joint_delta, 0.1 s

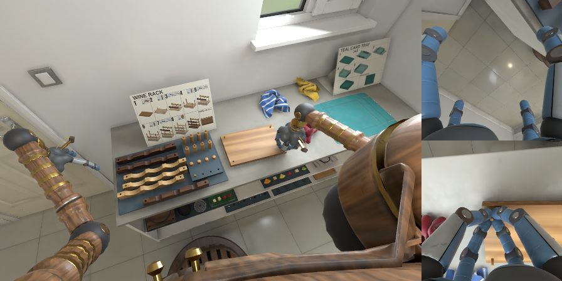R joints 91 60 -109 94 58 -76 -30, 509 -574 44, 0 0 -100, 74 67 0, 5, tips 0 -12 180, 12 0 180, 0 12 180, -12 0 179. L joints 17 22 8 91 -3 -113 64, 638 479 125, 0 0 -100, 0 -100 0, 195, tips 0 110 179, 110 0 179, 0 -110 179, -110 0 179. Torso joints 549. Base. Head -18 56. Camera 103 -23 941, 53 -17 -83, -30 -95 0

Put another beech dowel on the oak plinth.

R500499499499499502500502t500498499i501500499m500501499r499500499 L500500500501500500500500 B500500500
